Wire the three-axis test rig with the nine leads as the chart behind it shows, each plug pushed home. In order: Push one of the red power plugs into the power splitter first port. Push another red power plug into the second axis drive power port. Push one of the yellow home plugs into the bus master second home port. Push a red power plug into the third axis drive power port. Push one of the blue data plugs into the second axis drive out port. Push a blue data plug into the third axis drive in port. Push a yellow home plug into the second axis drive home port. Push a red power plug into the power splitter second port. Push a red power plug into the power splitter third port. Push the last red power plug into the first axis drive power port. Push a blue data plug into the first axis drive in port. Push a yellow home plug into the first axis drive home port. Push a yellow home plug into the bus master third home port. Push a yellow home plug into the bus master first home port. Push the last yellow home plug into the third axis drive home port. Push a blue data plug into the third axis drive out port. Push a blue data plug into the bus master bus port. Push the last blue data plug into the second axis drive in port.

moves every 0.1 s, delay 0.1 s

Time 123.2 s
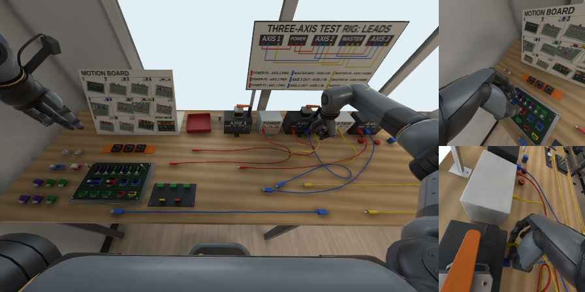C551 R612632377469593521586537464000t516536607i525556609m506545563r486543556e608561288 L398570329525597499588477458020t516472624i525435624m506435624r487459566e373531237

Rt502507497i499492496
Rt502510496i499490494
R499500502t504515492i499485490m500499501r500500501
R498500503t505518490i499483487
R498500504t505518490i499482487
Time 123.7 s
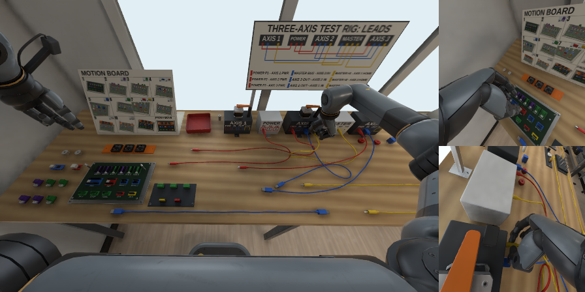C551 R612632377469593521586537464000t515537607i525555609m506545564r486543557e608561289 L398570329525597499588477458020t516472624i525435624m506435624r487459566e373531237

R499500505r500500499
R498499507m500501499
R497499508
R497499510
R497499511
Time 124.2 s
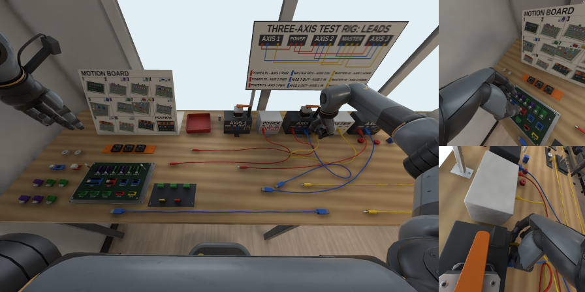C551 R611632379469593521586537463000t514538606i525555609m506545563r486543556e606562291 L398570329525597499588477458020t516472624i525435624m506435624r487459566e373531238

R496499513 L499501501
R495499514
R495499515
R495499515
R495499513 L499501503
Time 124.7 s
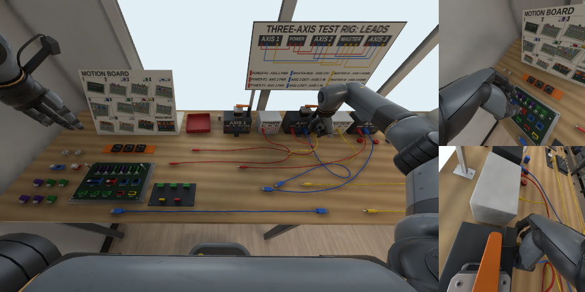C551 R611632382469593521585537463000t510540605i525555609m506545563r486543556e603562295 L398570329525597499588477458020t516472624i525435624m506435624r487459566e373531238

hold
R495499511
hold
R495499510
hold
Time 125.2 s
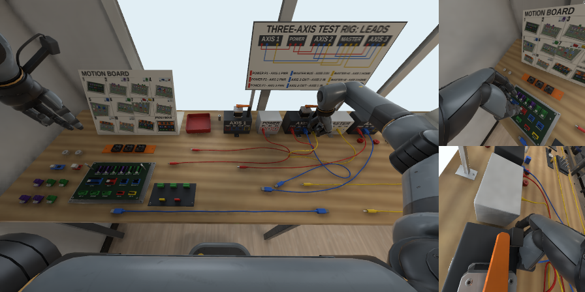C551 R611632383469593521585537463000t510540605i525555609m506545563r486543556e603562295 L397569329525597499588477458020t516472624i525435624m506435624r487459566e373531238

R496499509
R496499507
R496498504
L500502503
R496499504
R496498505 L500501502
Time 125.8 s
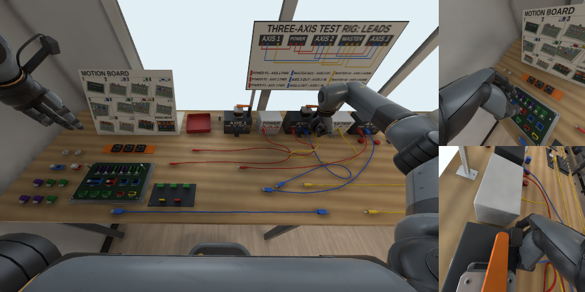C551 R611632382469593522585537463000t511540605i525555609m506545563r486543556e604562293 L398570328525597499588477458020t516472624i525435624m506435624r487459566e372531237

R496498507
R496499509
R496498510
R496498511
R496499512
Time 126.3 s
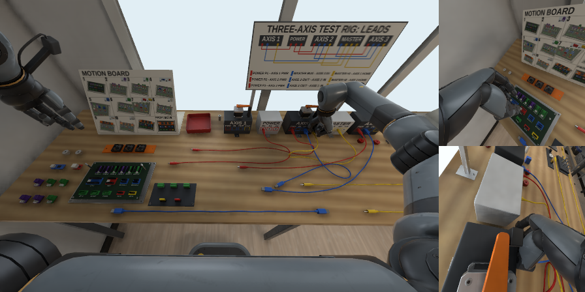C551 R611632383469593521585537463000t510540605i525555609m506545563r486543556e603562295 L398569329525597499588477458020t516472624i525435624m506435624r487459566e373531238

R495498511
R494499511
R494500511 L499502503
R495501511
R496501511
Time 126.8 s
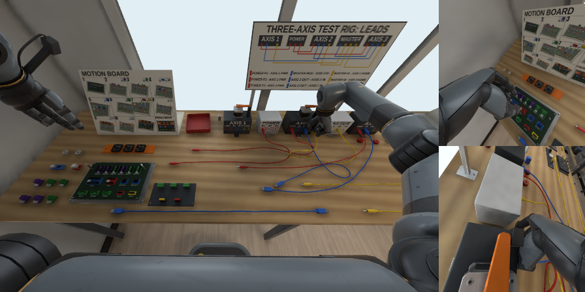C551 R611632383469593522585537463000t510541605i525555609m506545563r486543556e603562296 L398569329525597500588477458020t516472624i525435624m506435624r487459566e373531238

R497500511
R498499511
R498498511 L500501504
R498497511
R497496511
R496496511
R495496511
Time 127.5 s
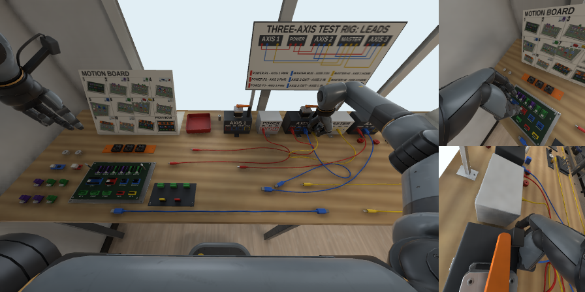C551 R611632383469593521585537463000t510541605i525555609m506545563r486543556e603562295 L398569329525597499588477458020t516472624i525435624m506435624r487459566e373531238

R494497511
R494499511
hold
R496499511
hold
L499502504
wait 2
R496498507
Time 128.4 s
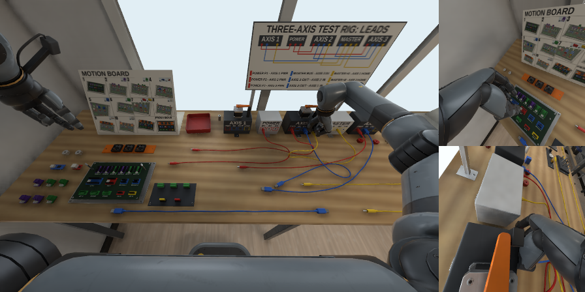C551 R611632383469593522585537463000t510541605i525555609m506545563r486543556e603562296 L398569329525597500588477458020t516472624i525435624m506435624r487459566e373531238

R496498504
R496499503
hold
R496498505 L500501502
R496498507 L500501502
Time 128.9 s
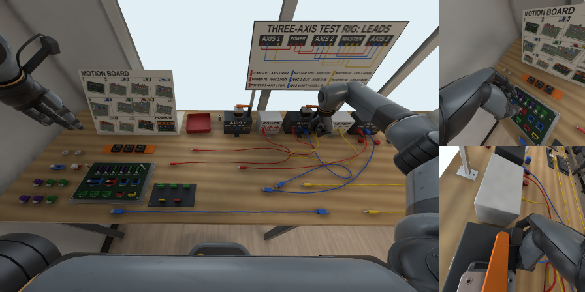C551 R611632382469593522585537463000t511541605i525555609m506545563r486543556e604562294 L397570328525597499588477458020t516472624i525435624m506435624r487459566e372531237

R496498509
R496498510
R496498511
hold
R495498511
